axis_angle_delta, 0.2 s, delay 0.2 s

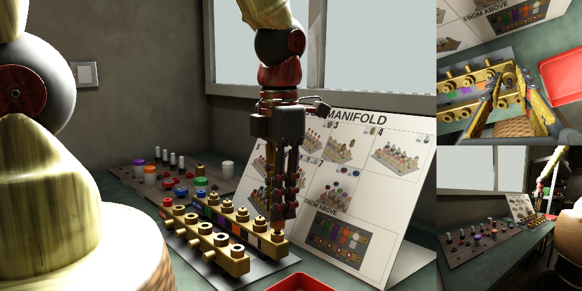R 407 74 968, 0 0 -100, -4 -100 0, 27. Base. Camera 104 -442 1215, 34 91 -22, 93 -36 -3

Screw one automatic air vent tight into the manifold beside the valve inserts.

position: 0.0 0.0 -1.0; rotation: -0.01 -1.00 0.07 0.1; gripper: 1.9
base: 0.0 0.0 0.0
